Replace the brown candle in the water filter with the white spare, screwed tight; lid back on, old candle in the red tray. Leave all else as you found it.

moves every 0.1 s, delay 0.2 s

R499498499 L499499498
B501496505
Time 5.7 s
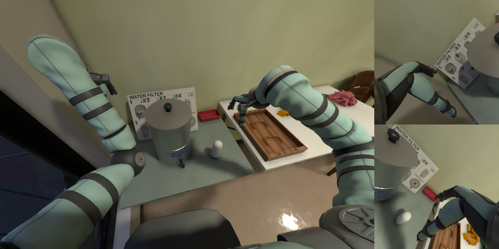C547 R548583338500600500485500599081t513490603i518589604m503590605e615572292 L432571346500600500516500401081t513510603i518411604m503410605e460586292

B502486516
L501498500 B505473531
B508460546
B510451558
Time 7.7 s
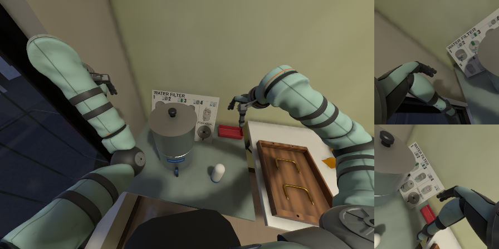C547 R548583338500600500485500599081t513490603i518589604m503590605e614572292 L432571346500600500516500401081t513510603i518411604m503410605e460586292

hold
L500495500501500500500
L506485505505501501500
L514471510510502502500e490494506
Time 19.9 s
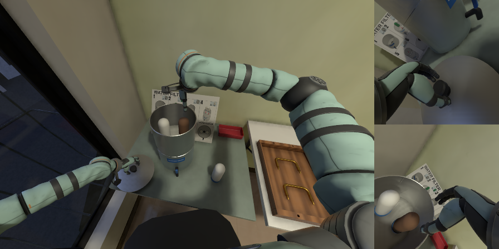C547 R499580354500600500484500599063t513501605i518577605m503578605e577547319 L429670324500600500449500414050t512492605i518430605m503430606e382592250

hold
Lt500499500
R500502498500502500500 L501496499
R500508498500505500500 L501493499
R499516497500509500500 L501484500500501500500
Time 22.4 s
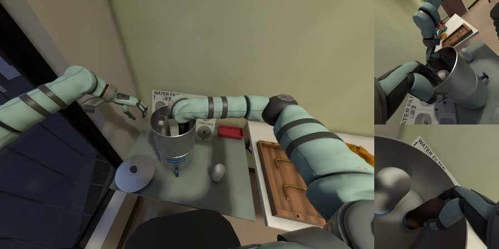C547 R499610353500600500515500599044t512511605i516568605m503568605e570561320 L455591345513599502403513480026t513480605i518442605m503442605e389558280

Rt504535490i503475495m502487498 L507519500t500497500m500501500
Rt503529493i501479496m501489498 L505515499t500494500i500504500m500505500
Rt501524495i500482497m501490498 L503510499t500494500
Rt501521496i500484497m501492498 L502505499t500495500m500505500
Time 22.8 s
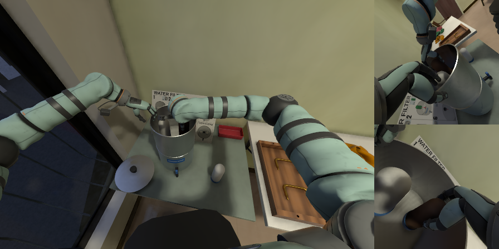C547 R499610353500600500515500599044t513511605i518568605m503567605e570561320 L461599347513599502402514484026t513480605i518442605m503442605e394563284

Lt500495500i500504500m500505500
Rt502528494i499480496m500490498 L500499499t500496500m500505500
Rt503540487i499472493m500486497 Lt500496500i500504500m500505500
Rt505547481i499468490m501483495 Lt500495500i500504500m500505500
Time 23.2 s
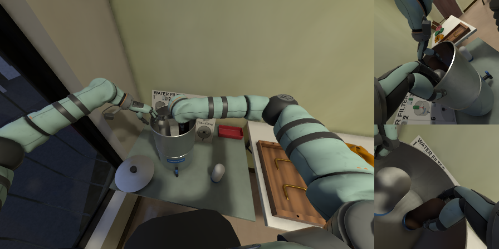C547 R499610353500600500516500599045t513510605i518568605m503567605e569561319 L462602348513599502402514484014t513473605i518446605m503448605e394565284

Rm501483495 Lt500495500i500504500m500505500
Rt505548480i499466489m501481495 Lt500495500i500504500m500505500
Rt505547481i499467489m501482495 L500499499t500500499i500504501m500505500
Rt504543484i500470491m501483496 L500499499t500500499i500504500m500501499
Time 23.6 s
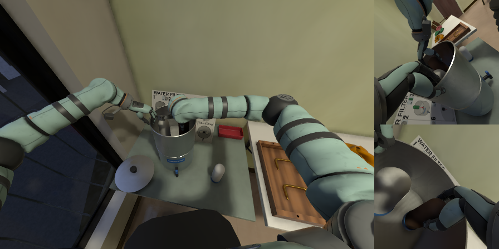C547 R499610353500600500516500599044t513510604i518567605m503567605e569561319 L462602348513599502402514484004t513469605i518451605m503454606e394565284

Rt503536489i502474494m501486497 Li500506500
Rt502529493i501479496m501489498 Lt501486495i500508496m501506497
Rt501523495i500483497m501491498 L500499499t504469485i499517490m501512494
R500499499500499500500t500517498i499487499m501493499 Lt507458472i498525482m501516491
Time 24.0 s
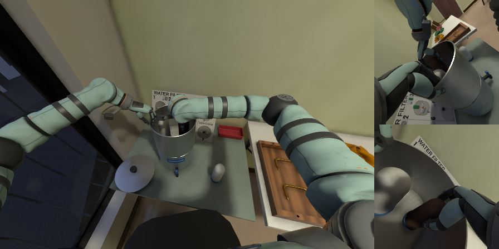C547 R499610353500600500515500599044t513510605i517567605m503566605e570561320 L462602348513599502402514484002t513469604i518455606m503455606e394565284

R501499499500495500500 Lt507458470i498526482m501516490
R501499499500491500500t501525495i499483497m500491498 Lt507460471
R501499498500487500500t501537490i500475494m500487497 Li498526483
R500499498500483501500t502549480i500467489m501483495
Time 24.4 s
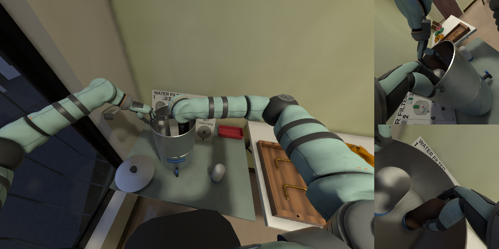C547 R499610353501600500513500599046t513509605i518567606m503566605e571561319 L462602348513599502402514484000t513465604i517456604m504456605e394565284

R500499499499481501500i500466488 Lt506460471
R500499499499480500500m502483495
R500499498500480500500t497545481i494468489
R500499498500479500500t495539486i490474492m502485496
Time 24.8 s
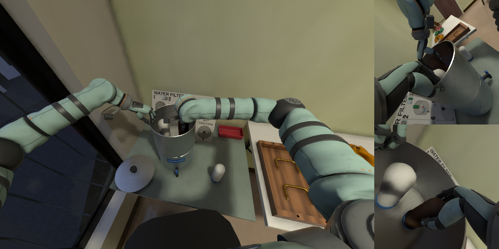C547 R499610353500600500490500600043t518511605i523567606m502565605e576563318 L461602347513599502402513484000t514465604i518456604m503457605e394565284

R500499498500479501500t494532491i490478495m503488497
R501499498500479501500t491523495i495482497m504490498
R501499498500480500500t490515497i496487498m505492498
R502499499500484500500t490511498i498490498m503493498 L500498499500500500500
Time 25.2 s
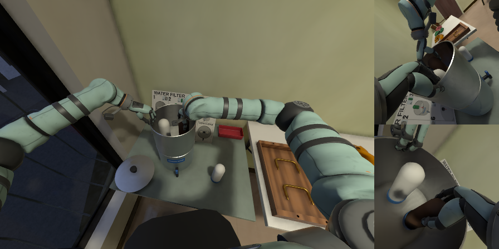C547 R499610353500600500463500593042t518512605i521567606m500566606e581565316 L462602347513599502402514484000t514465604i518456605m503456605e394565284

R502499499500491500500t491511498
R502499499500496500500t492520496i499485497m502490497
Rt496534490i498476494m502484496
Rt501547481i498467489m501479494
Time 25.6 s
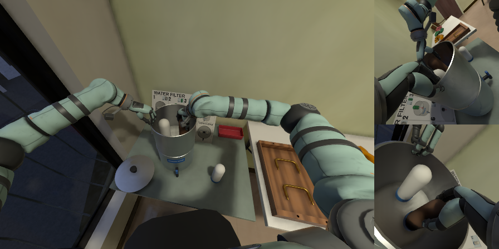C547 R499610352500600500443500582045t515510604i518567605m503568606e585565315 L462602347514599502402514484000t514465604i518456605m503456605e394565284

R503498500500498500500t500533491i498478495m500486497
R503498500500492500500t500507500i500495500m500497500
R504499501500483499500t501498500i501501500m501501500
R503499500500468499500i501501500m501501500
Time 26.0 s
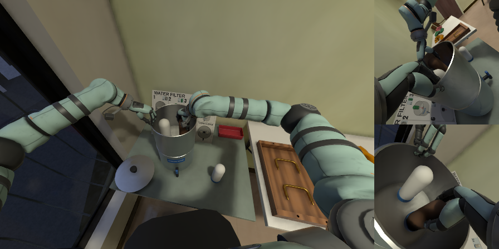C547 R498610352500600500441500581044t511511604i517566605m503568606e585565315 L462602347514599502402514484000t513464604i518456605m503456606e395565284

R503499500500456500500
R502499500500451500500
R500498500499450500500e483512504
R500498499500449500500
